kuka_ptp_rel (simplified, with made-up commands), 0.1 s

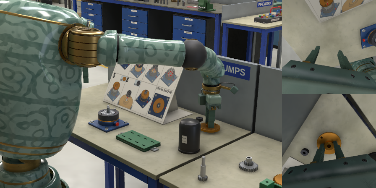R joints 100 36 -110 67 -108 79 -137, 625 -295 27, 0 -1 -100, -57 -82 1, 30. L joints 74 53 -63 128 122 -127 -99, 429 221 130, 0 0 -100, -55 -84 0, 60. Torso joints 193. Base. Camera -616 -1279 659, 64 70 -31, 74 -67 0

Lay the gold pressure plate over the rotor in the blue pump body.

R: PTP_REL {A1 1.68, A2 1.44, A3 -0.34, A4 5.51, A5 -1.25, A6 0.92, A7 3.40}
R: GRIP(19.5)
L: PTP_REL {A1 -0.02, A2 -0.05, A3 0.00, A4 -0.10, A5 -0.02, A6 0.00, A7 -0.06}
